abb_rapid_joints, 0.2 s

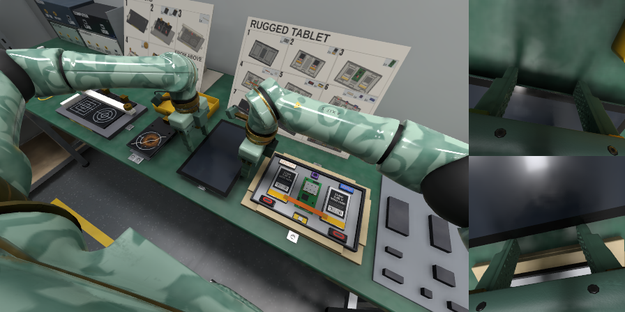R joints 94 -10 -95 71 -125 95 -37, 462 141 831, 0 9 -100, 100 1 0, 66. L joints 94 68 -94 112 113 -92 -18, 461 321 833, 0 -8 -100, 100 1 0, 66. Torso joints 238. Base. Camera 175 36 1263, 53 29 -80, 49 -87 0
T_ROB_R: MoveAbsJ [94.0,-10.3,-94.5,71.5,-125.1,95.3,-36.8], vmax, fine, tool0;
T_ROB_R: g_MoveTo 66.4;
T_ROB_L: MoveAbsJ [94.3,67.7,-94.3,112.0,113.5,-91.7,-17.8], vmax, fine, tool0;
T_ROB_L: g_MoveTo 65.7;
Set_torso [237.9];
Set_base [0.0,0.0,0.0];

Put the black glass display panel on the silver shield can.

T_ROB_R: MoveAbsJ [94.3,-10.0,-93.4,72.6,-125.0,94.9,-35.7], vmax, fine, tool0;
T_ROB_L: MoveAbsJ [94.9,67.6,-93.7,112.7,115.3,-91.8,-18.0], vmax, fine, tool0;
Set_base [0.1,0.0,0.0];
